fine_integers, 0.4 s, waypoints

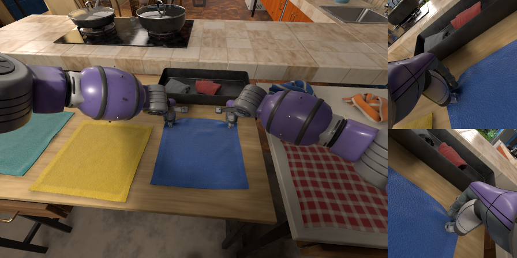R 628 -139 817, 0 0 -100, 100 -3 0, 13, tips 15 32 124, 21 60 126, 4 60 125, -12 62 121. L 634 89 817, 1 0 -100, -100 3 -1, 12, tips 15 -32 125, 21 -59 126, 4 -59 125, -13 -59 122. Base. Head 0 49. Camera 166 0 1305, 66 0 -75, 0 -100 0
62769,-13931,81695,22519,21856,-1,1277,1458,3187,12433,2074,5958,12580,415,5969,12501,-1220,6179,12140,63364,8898,81712,-21823,22545,-54,1247,1457,-3197,12456,2098,-5944,12579,416,-5944,12534,-1255,-5931,12167,0,0,0,14,8496

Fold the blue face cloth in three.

62086,-13965,81306,22566,21828,-96,0,1491,3856,12427,2076,5095,12490,416,5337,12498,-1220,5422,12142,62675,8930,81363,-21826,22577,9,0,1471,-4080,12490,2107,-4903,12525,410,-5153,12574,-1257,-5110,12172,-1,8,0,24,8491
